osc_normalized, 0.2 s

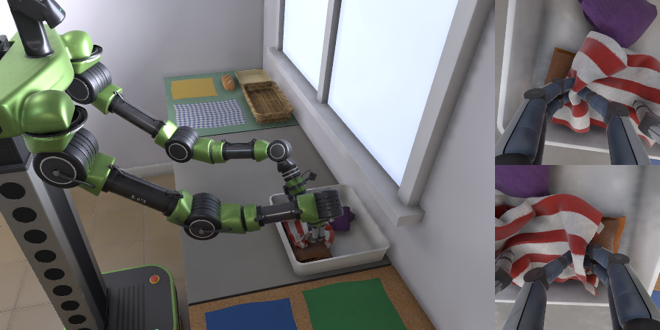R 738 -270 66, 7 7 -100, 3 -100 -7, 1, tips 0 -10 146, 12 9 147, -12 9 147. L 738 -149 66, 22 -3 -97, 18 -98 7, 0, tips 0 7 146, 12 -10 147, -12 -10 147. Base. Camera 346 -1033 975, 18 78 -60, 97 -23 -1

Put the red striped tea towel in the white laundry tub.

[0.001, 0.011, 0.009, 0.000, 0.000, 0.000, 0.55, 0.000, -0.119, 0.015, 0.000, 0.106, 0.010, 0.000, 0.103, 0.009, 0.000, -0.009, 0.008, 0.000, 0.000, 0.000, 0.55, 0.000, 0.128, 0.021, 0.000, -0.101, 0.016, 0.000, -0.096, 0.015, 0.000, 0.000, 0.000]
